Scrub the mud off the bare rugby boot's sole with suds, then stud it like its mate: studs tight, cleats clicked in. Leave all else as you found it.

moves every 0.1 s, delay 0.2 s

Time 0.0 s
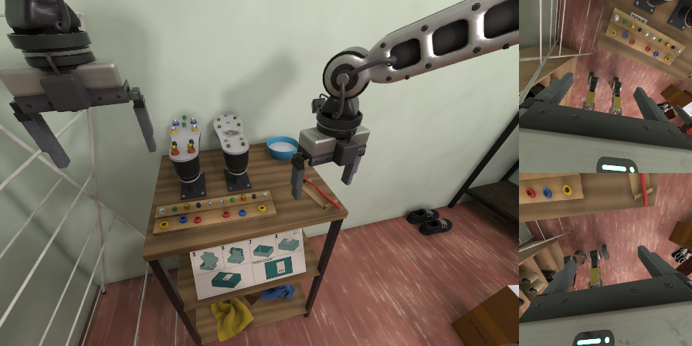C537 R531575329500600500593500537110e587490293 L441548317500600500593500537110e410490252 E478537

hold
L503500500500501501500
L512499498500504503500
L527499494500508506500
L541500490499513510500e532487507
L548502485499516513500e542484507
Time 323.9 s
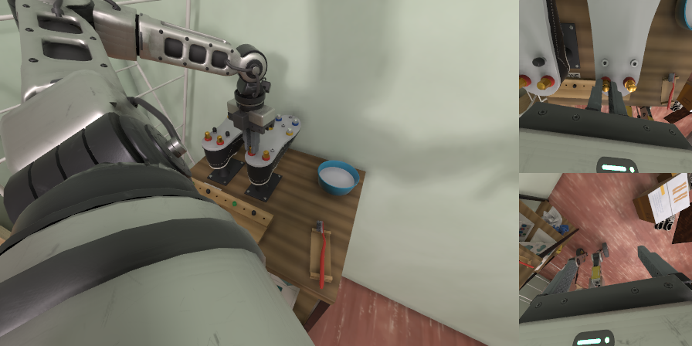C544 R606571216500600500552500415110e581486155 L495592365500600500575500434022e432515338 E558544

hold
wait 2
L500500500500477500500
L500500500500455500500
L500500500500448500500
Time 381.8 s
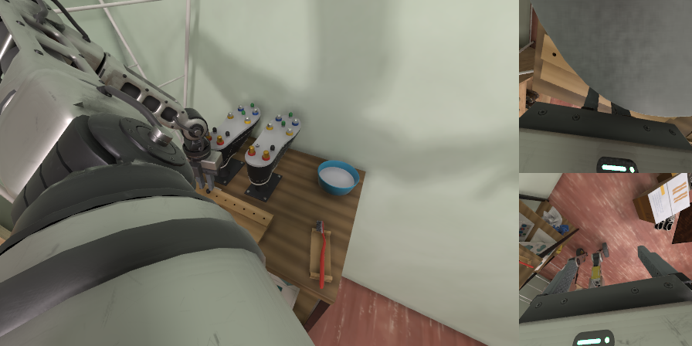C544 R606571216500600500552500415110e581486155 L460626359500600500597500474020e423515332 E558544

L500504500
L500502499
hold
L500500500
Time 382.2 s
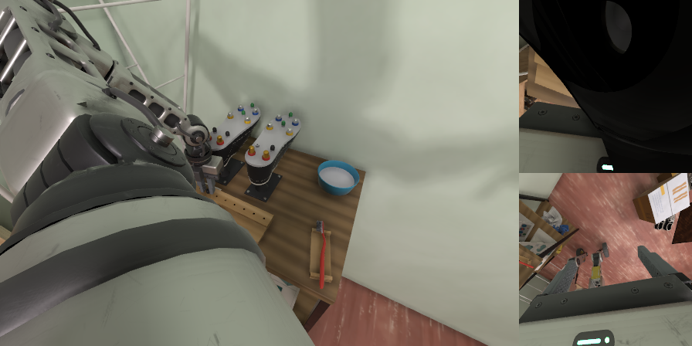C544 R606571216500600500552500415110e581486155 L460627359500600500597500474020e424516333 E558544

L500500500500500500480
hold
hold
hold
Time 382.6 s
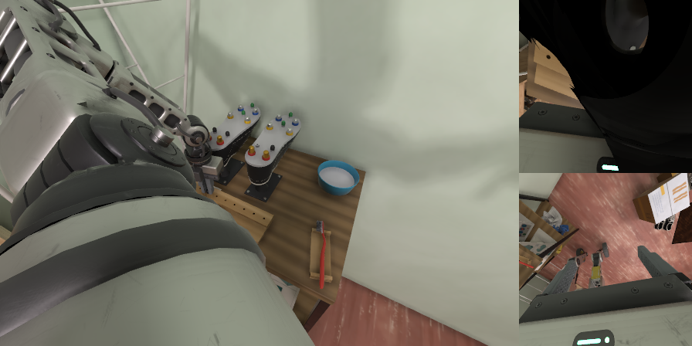C544 R606571216500600500552500415110e581486155 L460627359500600500597500474011e424516333 E558544

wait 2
L500494500
L500487500
L501476500e491489488
L502465501e489484483
L504457502500501500500e489483481
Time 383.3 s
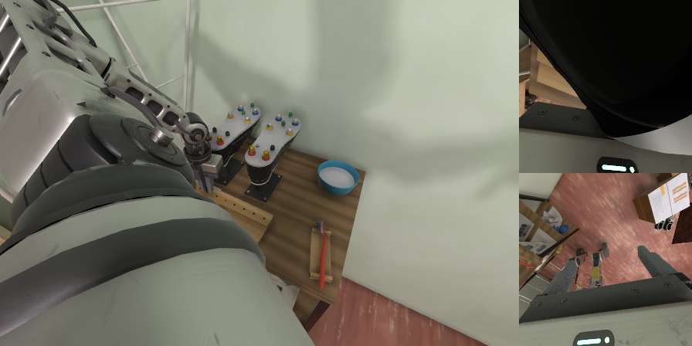C544 R606570216500600500552500415110e581486155 L461621359500600500597500474011e422513330 E558544

L508453503
L514453505
L518456507
L525460510
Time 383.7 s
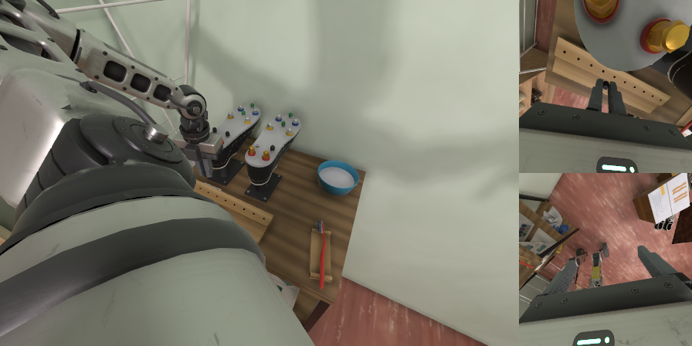C544 R606571216500600500552500415110e581486155 L463604360500600500596500473011e418506322 E558544

L531465512
L537473514500501500500
L541480516
L544488518
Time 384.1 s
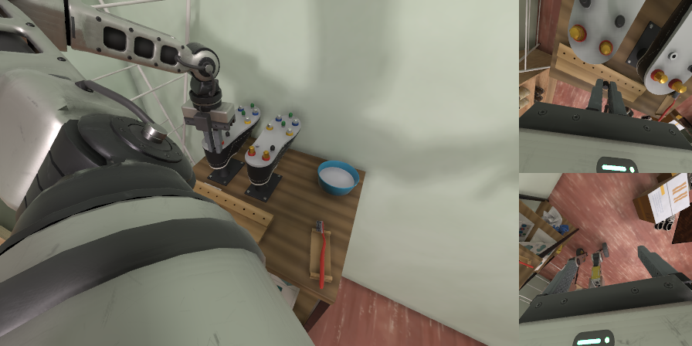C544 R606571216500600500552500415110e581486155 L475587365500600500596500473011e421509327 E558544

L544495517
L537501514
L527505511
L514504506
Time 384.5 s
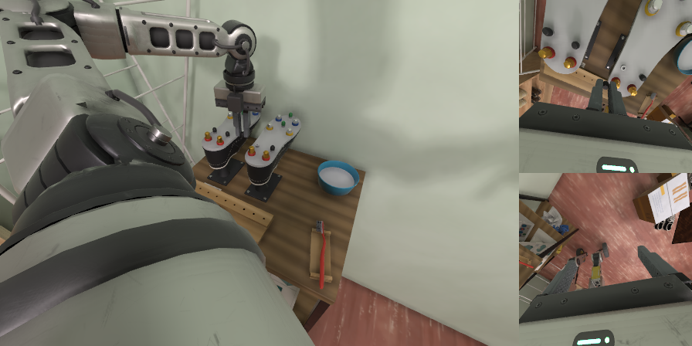C544 R606571216500600500552500415110e581486155 L494582372500600500596500472011e431523340 E558544

hold
hold
hold
hold
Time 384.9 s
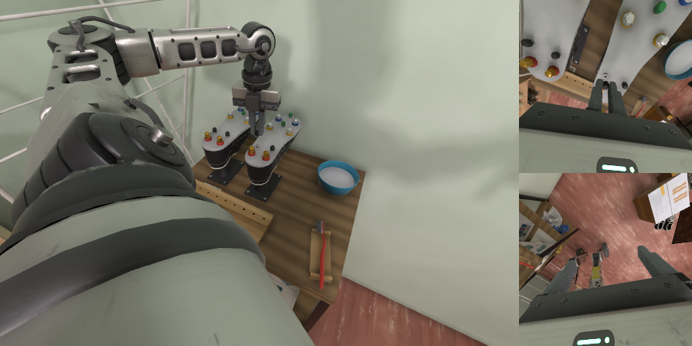C544 R606571215500600500552500415110e581486155 L499584374500600500596500472011e434528342 E558544

hold
hold
L500508500
L500515500
L500517500
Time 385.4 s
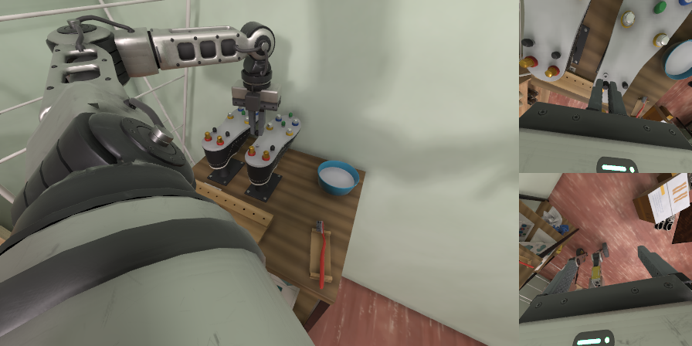C544 R606571216500600500552500415110e581486155 L499585374500600500596500472011e434528342 E558544

L500514500
L500511500
L500507500
L500504500
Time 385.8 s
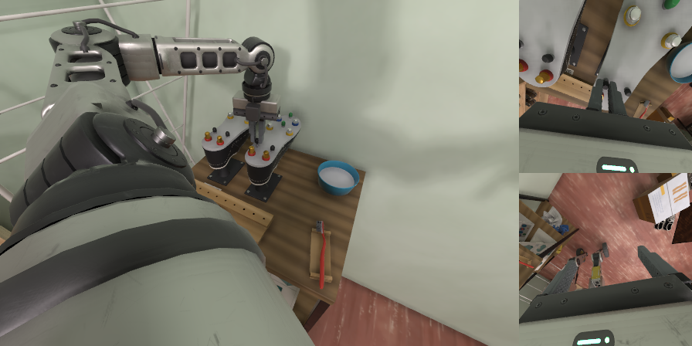C544 R606571216500600500552500415110e581486155 L499592374500600500596500472011e435529342 E558544

L500503500
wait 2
L500505500
L500507500
L500510500
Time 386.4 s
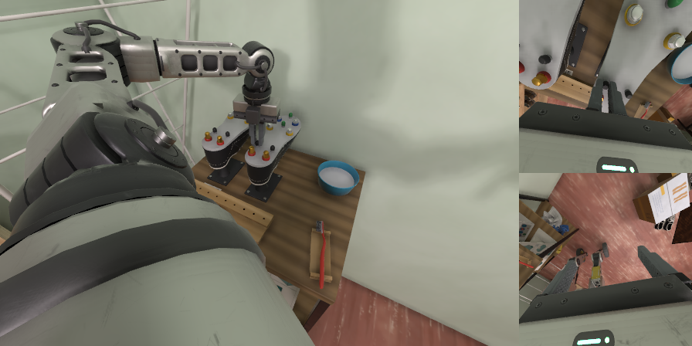C544 R606571216500600500552500415110e581486155 L499592374500600500596500472011e435529343 E558544

L500512500
L500513500
L500513500
L500513500
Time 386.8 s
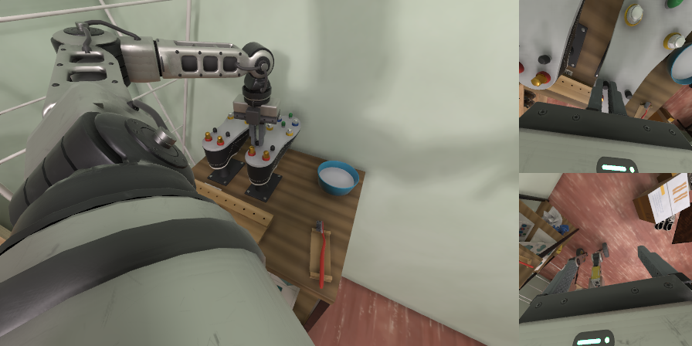C544 R606571216500600500552500415110e581486156 L499593374500600501596500473011e435529343 E558544

hold
hold
L500508500
L500503500
L500500500
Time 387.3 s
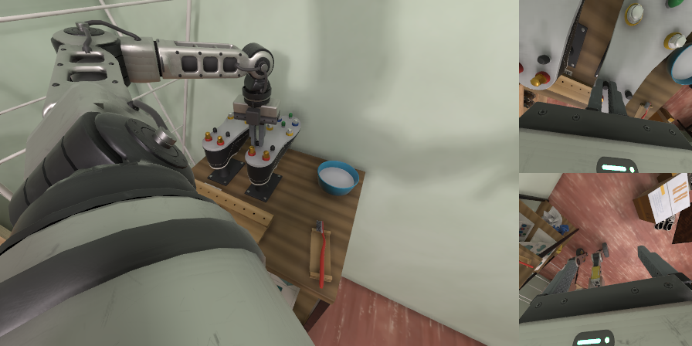C544 R606571216500600500552500415110e581486156 L499593374500600501596500473012e435529343 E558544

L500498500
hold
hold
L500498500500500500510
L500498500500500500508
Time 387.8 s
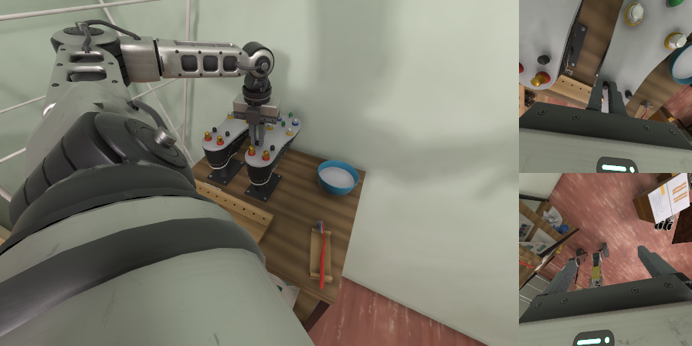C544 R606570216500600500552500415110e581486155 L499593374500600500596500472012e435529342 E558544

hold
L500500500
L499490500
L499473500
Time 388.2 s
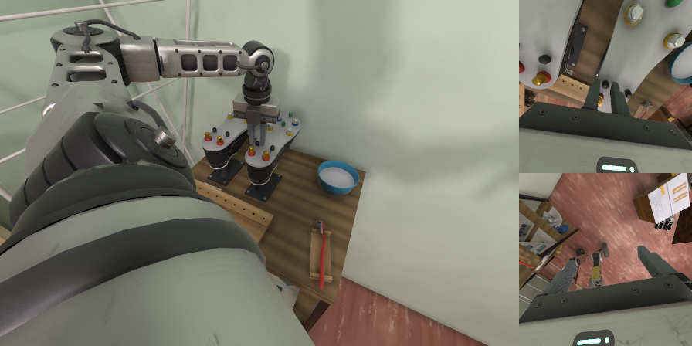C544 R606571216500600500552500415110e581486155 L499592374500600500596500472020e435529342 E558544

L489464500
L473466500e481475484
L461473501
L455479501
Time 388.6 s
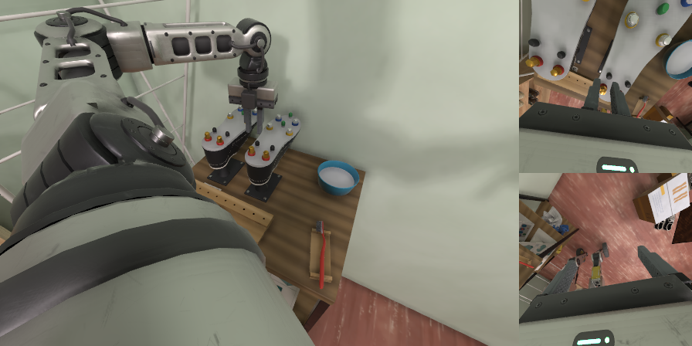C544 R606571216500600500552500415110e581486155 L493579374500600500596500472020e430522339 E558544

L455483501500500500540
L460486500500500500540
L472490500500500500540
L487496501500500500520
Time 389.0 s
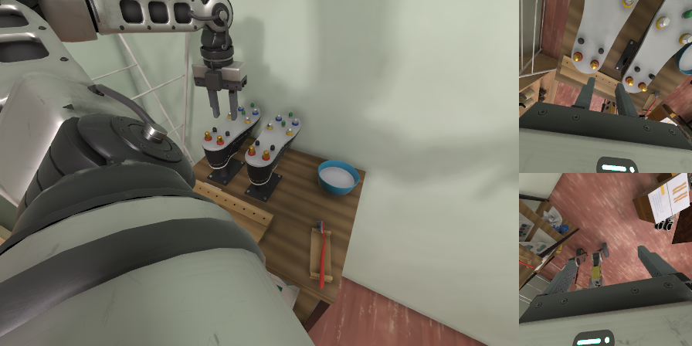C544 R606570216500600500552500415110e581486155 L474570374500600500596500472060e420509327 E558544

hold
hold
hold
hold
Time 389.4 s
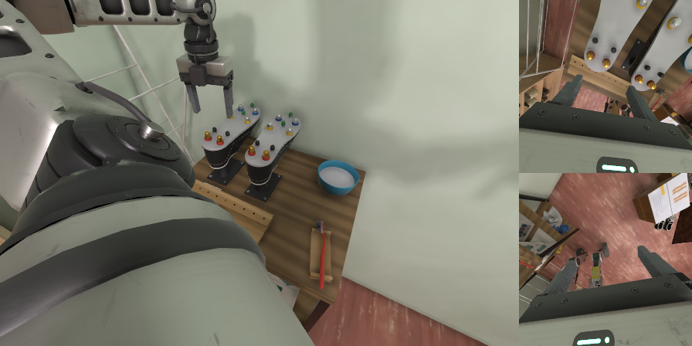C544 R606570216500600500552500415110e581486155 L471569375500600500596500472080e419508324 E558544

hold
hold
hold
hold
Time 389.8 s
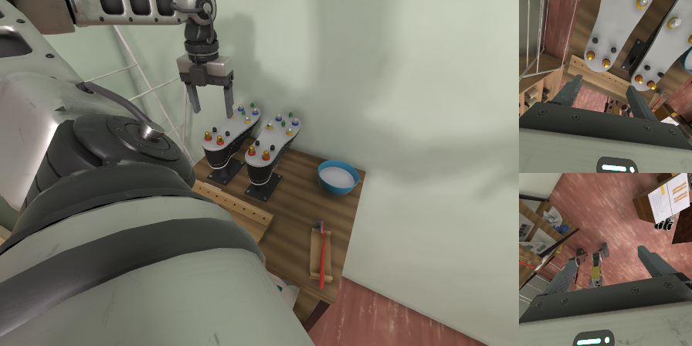C544 R606570216500600500552500415110e581486155 L471569375500600500596500472080e419508325 E558544

hold
hold
hold
hold
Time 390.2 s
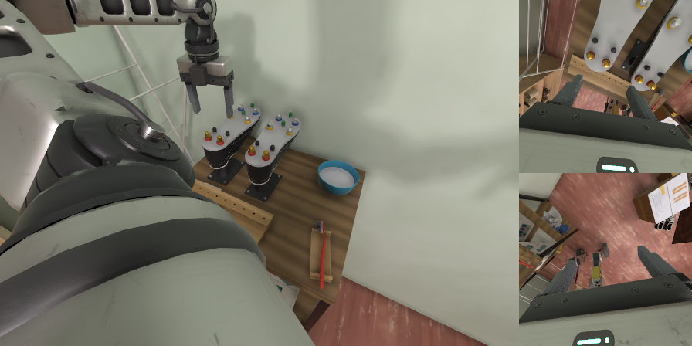C544 R606570216500600500552500415110e581486155 L471569375500600500596500472080e419508325 E558544

done
